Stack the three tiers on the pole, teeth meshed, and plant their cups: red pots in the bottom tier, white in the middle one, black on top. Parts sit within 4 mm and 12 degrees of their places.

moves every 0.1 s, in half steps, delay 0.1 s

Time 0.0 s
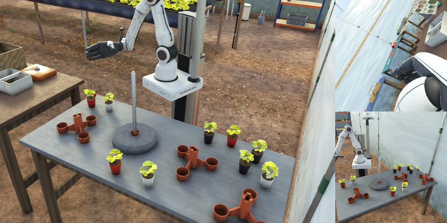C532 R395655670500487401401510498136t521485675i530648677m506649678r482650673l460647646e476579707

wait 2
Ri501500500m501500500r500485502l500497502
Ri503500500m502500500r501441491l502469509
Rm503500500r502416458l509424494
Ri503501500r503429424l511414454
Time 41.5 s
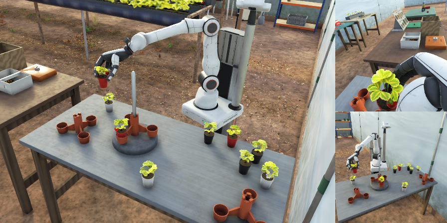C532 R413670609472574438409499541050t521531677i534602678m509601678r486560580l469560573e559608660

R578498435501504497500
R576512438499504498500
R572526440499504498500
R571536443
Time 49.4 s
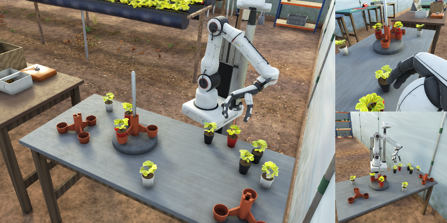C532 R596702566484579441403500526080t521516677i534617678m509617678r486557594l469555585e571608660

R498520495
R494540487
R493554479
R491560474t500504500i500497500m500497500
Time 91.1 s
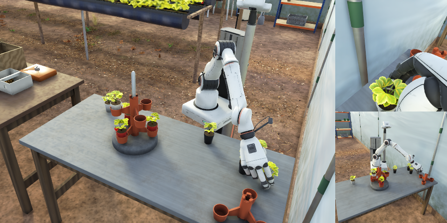C532 R618724479546589496489501401054t521529677i534604678m509605678r486557594l469556585e575626609

Rt500504500i500495500m500496500
Rt500499500i500499500m500496501
Rm500496501
Rt500502500i500498500m500501500
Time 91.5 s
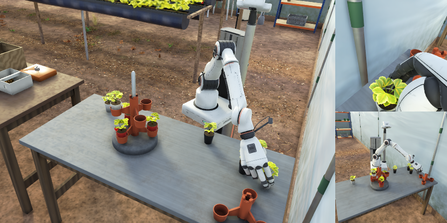C532 R618724479546589496489501401052t521529677i534602678m509602678r486557594l469556585e575626609

Rt500507499i500496499m500500499r500500499l501500499
Rt501511498i499494499m500498498r500500496l501500496
Rt501511498m500496499
Ri499494499r500500496l501501496
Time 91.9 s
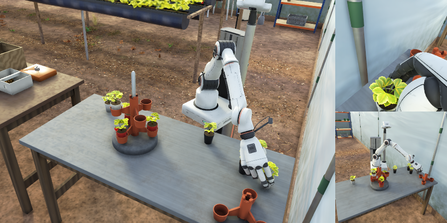C532 R618724479546589496489501401050t521531677i534601678m509602677r486557591l470556582e575626609

Rt501509499r500500496l501501496
Rr500500496
Rr500501496l500501497
R499486503r500501496l500501497
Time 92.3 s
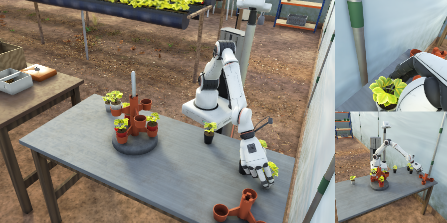C532 R618724479546589496489501401049t521531677i534601678m509601678r486557586l470557578e575626609

R498464501
R488442499498508501500r499501496l500501497
R472430497498518501500
R457432497500526500500
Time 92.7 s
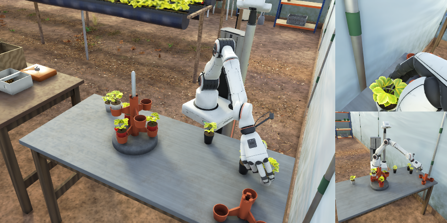C532 R615713479546589492483500401049t521531677i534601678m509601678r486558581l469559574e575622613

R446440496500532500500r500502498l500501498
R441452500501536502500
R436456504501538502500
R434460509501538502500r499502499
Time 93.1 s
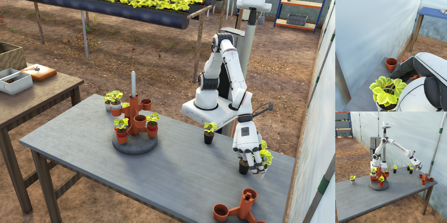C532 R604703478543588482461500408049t521531677i534601678m509601678r486560580l469560572e574619619

R433462512501540502500
R431462517501540502500
R430466520501538502500
R429468523502538504500
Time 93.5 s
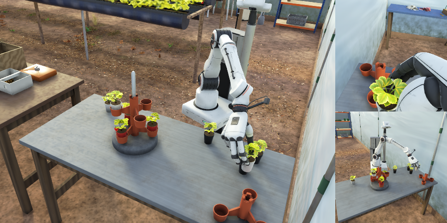C532 R589695480537588470436501423049t521531677i534601678m509601678r485561579l469560572e573615626

R430468524502540504500
R429468527501540502500
R428472530501540502500
R427472532501540502500
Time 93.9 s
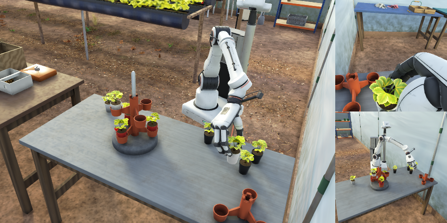C532 R573689484526588461416501445049t521531677i534601678m509601678r485561579l469560572e572613631

R428474534502538504500
R427474537502538504500
R425474538503540501500
R426476539503540501500
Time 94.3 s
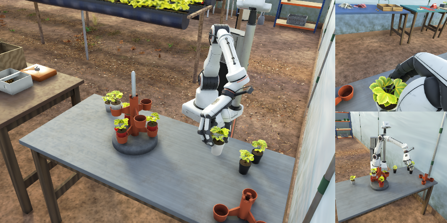C532 R556683491513588455404500472049t521531677i534601678m509601678r485561579l469560572e571612635

R426478539501540502500
R424476540501540502500
R423476543503540501500
R425480542503538501500
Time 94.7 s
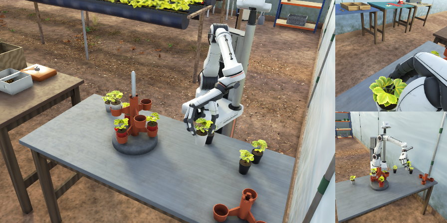C532 R537677500498588453400500505049t521531677i534601678m509601678r485561579l469560572e569611636

R425480542501538502500
R424480545501540502500
R424482545503540501500
R425484542503540501500
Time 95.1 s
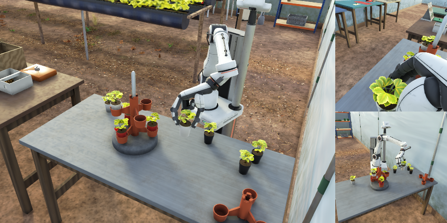C532 R520673510485588456406500533049t521531677i534601678m509601678r485561579l469560572e567612634

R425486542503540501500
R425486544503540501500
R423486543503540501500
R423488543500540500500
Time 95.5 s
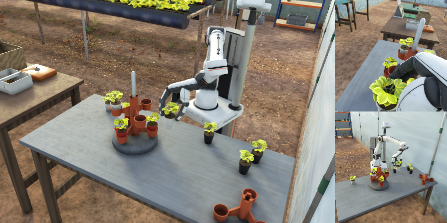C532 R505670518474589462417500556049t521531677i534601678m509601678r485561579l469560572e565614630

R423490543500540500500
R426492539503540501500
R425492538503540501500
R426496535501540502500
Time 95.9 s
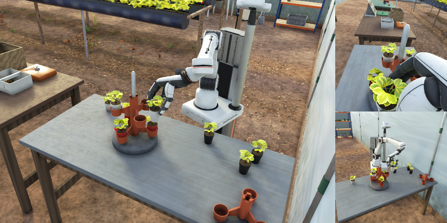C532 R486667527463589472440500580049t521531677i534601678m509601678r485561579l469560572e558618621

R428500534501538502500
R440506527503532501500
R456510519500524500500
R475508513500514500500
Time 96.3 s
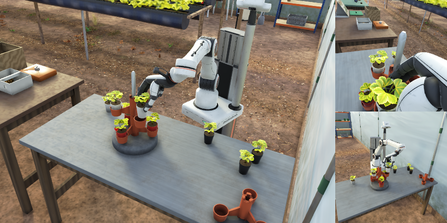C532 R473669533458589482461500592049t521531677i534601678m509601678r485561579l469560572e551625613

R490502507501506502500
hold
R501498502
hold
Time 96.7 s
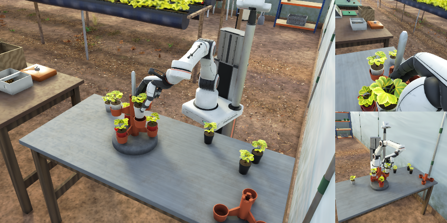C532 R471669534457589483464500593049t521531677i534601678m509601678r485561579l469560572e550626611

R502506504
R503522507
R503534507
R502540505
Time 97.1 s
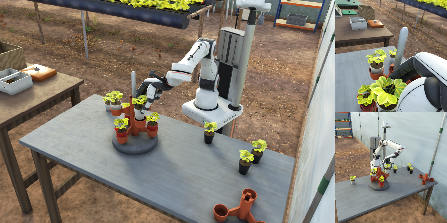C532 R471674534457589483464500593049t521531677i534601678m509601678r485561579l469560572e550625612

R502538504
R502534504
R500522504
hold
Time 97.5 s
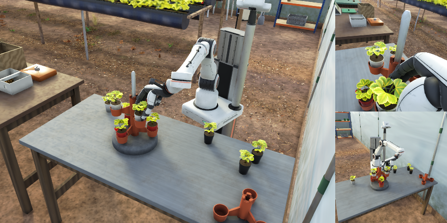C532 R472682534457589483464500593049t521531677i534601678m509601678r485561579l469560572e551625613

hold
hold
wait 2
Rt501504499i500497499m500498499
Rt500501500i500499500m500499500
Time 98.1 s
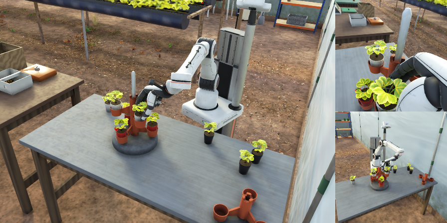C532 R472682534457589483464500593049t521531677i534602678m509601678r485561579l469560572e551625613

Rt500499500i500501500m500501500
Rt500499500i500502500m500502500
Rt500498500i500503500m500503500
Rt500497500i500503500m500503500
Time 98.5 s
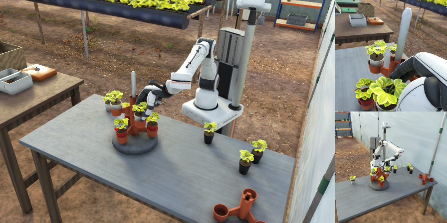C532 R471682534457589483464500593053t521529677i534603678m509603678r485561579l469560572e551625613

Rt500496500i500504500m500504500r500498505l501498504
Rt500498500l500498504
Rr500498510l501497508
Rr500498507l500499505
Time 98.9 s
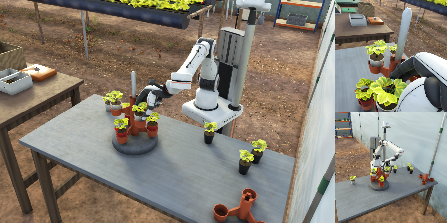C532 R471681534457589483464500593060t521526677i534607678m509607678r486559584l469558576e551625613

Rr500500505l500500504
Rr500500503l501500502
Rr500500503l501500502
Rr500500503l501500502
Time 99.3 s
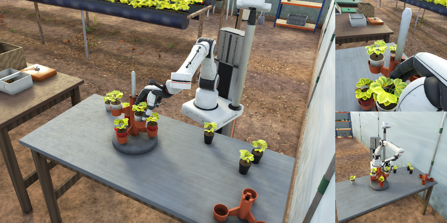C532 R472681534457589483464500593061t521526677i534608678m509607678r486558591l469557582e551625613

Rr500499502l500500502
R510492507t501499500m500501500r500499502
R525482513l501499501
R543468523l501499501
R554460533
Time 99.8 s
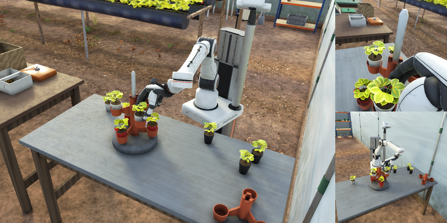C532 R474680535457589483464500593061t521525677i534608678m509608678r486557594l469556584e552623614

R545464552t500495500i500505500m500505500
R524474579499500503500t500491500i500509500m500509500
R498486599
R479496606499500503500
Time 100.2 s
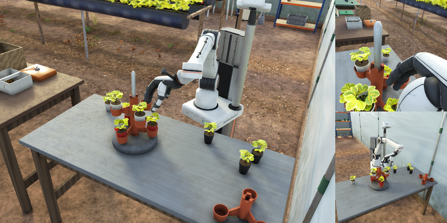C532 R483673549455588482463500593074t521519677i534614678m509615678r486557594l470556584e559613632

R465502605500502504500
R458506604500502504500
R454510599500502504500
R452512595500502504500
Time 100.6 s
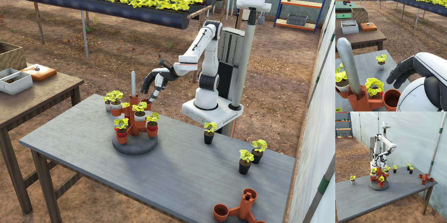C532 R475674571453586480462501593079t521516677i534616678m509617678r486557594l470556584e563609650

R450514594500502504500
R447514593500504504500
R443516595500504504500
R443520593500502504500
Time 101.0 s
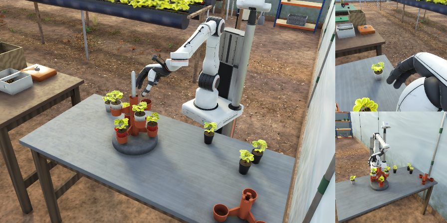C532 R465677588450584479463501593079t521516677i534616678m509617678r486557594l470556584e566608659

R443522589501502506500
R441524585501502506500
R437528585500504504500
R436534583500504504500
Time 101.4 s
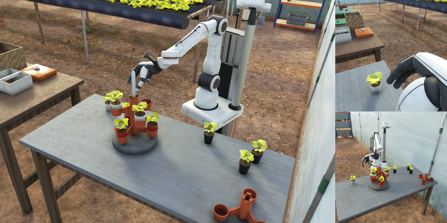C532 R452681608447582479463500593079t521516677i534616678m509617678r486557594l470556584e571608665

R435538577501502506500
R434544573501502506500
R432550565500504504500
R434552553
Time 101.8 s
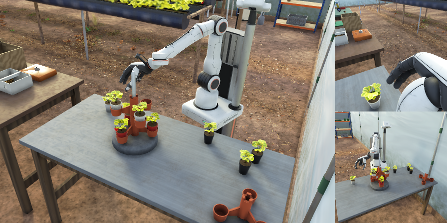C532 R436691626445580478464501593079t521516677i534616678m509617678r486557594l470556584e568607662

R442550541
R457538527
R474526516
R489510505
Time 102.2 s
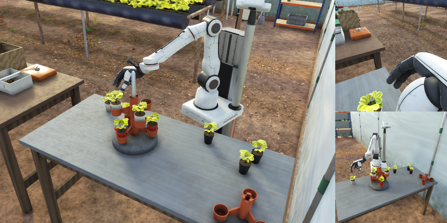C532 R425701634444580478465500594079t521516677i534616678m509617678r486557594l470556584e559608658

R496500502
R500498500499500503500
hold
hold
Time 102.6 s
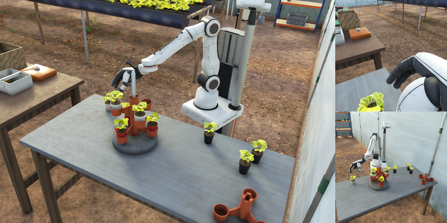C532 R424702634443579479465500594079t521516677i534616678m509617678r486557594l470556584e559608658

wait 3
R500498500
hold
hold
R494518496
R486540493
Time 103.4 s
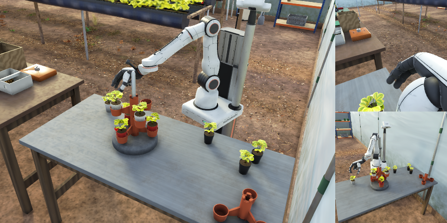C532 R424702634443579478465500594079t521516677i534616678m509617678r486557594l470556584e559608658

R477556493
R473558492t500505500i500497500m500497500
R469560490t500508500i500495500m500495500
R466558487t500507500
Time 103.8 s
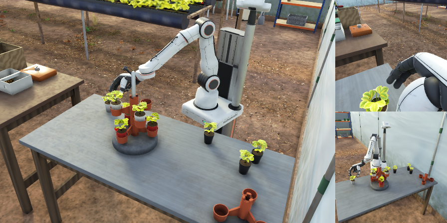C532 R419713632443579478465500594078t522517677i534616678m509617678r486557594l470556584e550610653

R468546488i500495500m500495500
R476536491i499498500m500499500r500501499
R489518496t500506499i499497499m500497499r500501496l500500497
R498504501t500500499i500499500m500499500r500501500l501500500
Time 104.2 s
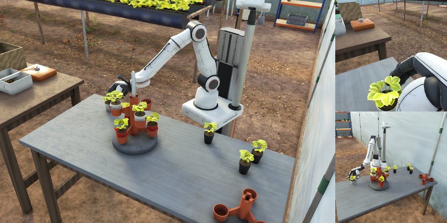C532 R412724629443579478465500594065t522524677i534610678m509611678r486557594l470556584e538614648

Rt500503500i500497500m500497500r500500499l501500499
Rt500497500i500500501m500500501r500500502l500500502
Rl500500501
Ri500501500
Rt500504501i500493500m500495500
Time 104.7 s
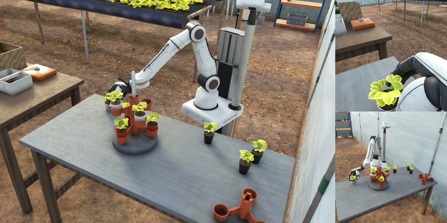C532 R411724629443579478465500594063t522524676i533609679m509609678r486557594l470556584e538614648

Ri500494500
Ri500494500m500494500
Rt500505500i500493500m500494500
Rt500505500i500493500m500495500
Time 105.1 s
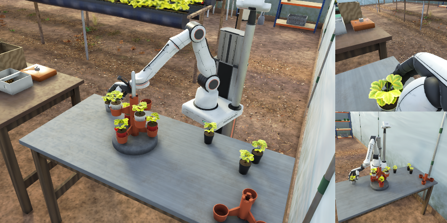C532 R411724629443579478465500594053t522528677i533602679m509603678r486557594l470556584e538614648

Rt500501499i500499499m500494499
Rt500505499i500497499m500499499
Rt500509498i500496499m500498499r500500497l500500497
Rt500512498i499494499m500498499r500500496l501501496
